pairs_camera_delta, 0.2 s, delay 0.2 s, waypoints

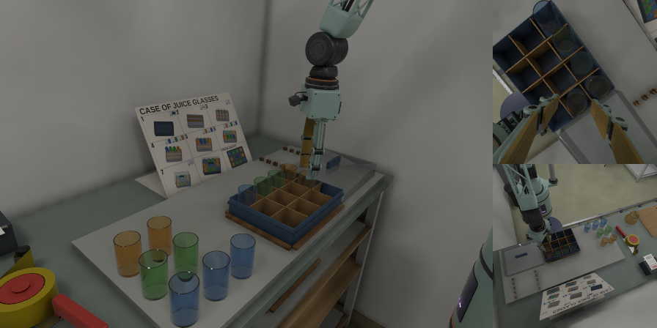R 190 6 976, -6 91 41, -9 -41 91, 76. Camera 1363, 5 -91 -40

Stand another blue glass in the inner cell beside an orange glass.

position x=-42 y=+10 z=-78 rotation rx=-0.2 ry=+0.1 rz=-0.2
